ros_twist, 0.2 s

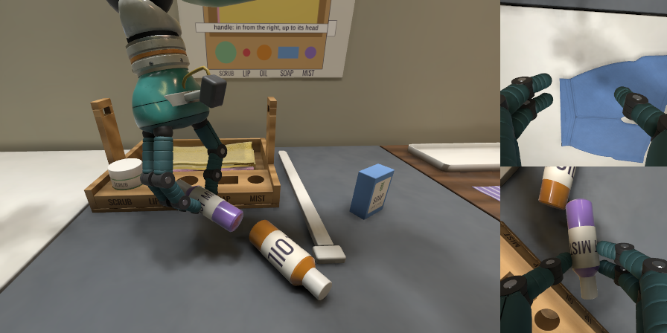R 449 14 840, -16 -18 -97, -72 69 -1, 23, tips 0 -19 145, 12 21 146, -12 22 147. L 504 330 969, 0 1 -100, -100 9 0, 65, tips 0 41 145, 12 -41 147, -12 -41 146. Base. Head -9 26. Camera 194 -14 998, 89 -14 -43, -15 -99 0

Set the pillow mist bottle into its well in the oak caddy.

right_twist: {linear: {x: 0.042, y: -0.040, z: 0.061}, angular: {x: 0.50, y: -0.52, z: -0.18}}
right_gripper: {position: 0.008}
right_thumb: {thumb_x: 0.000, thumb_y: 0.010, thumb_z: 0.000}
right_index: {index_x: 0.000, index_y: -0.005, index_z: -0.001}
right_middle: {middle_x: 0.000, middle_y: -0.005, middle_z: 0.000}
left_twist: {linear: {x: 0.000, y: 0.000, z: 0.000}, angular: {x: 0.00, y: 0.00, z: 0.00}}
left_gripper: {position: 0.066}
left_thumb: {thumb_x: 0.000, thumb_y: 0.000, thumb_z: 0.000}
left_index: {index_x: 0.000, index_y: 0.000, index_z: 0.000}
left_middle: {middle_x: 0.000, middle_y: 0.000, middle_z: 0.000}
cmd_vel: {linear: {x: 0.000, y: 0.000}, angular: {z: 0.00}}
head: {pan: 0.00, tilt: 0.00}
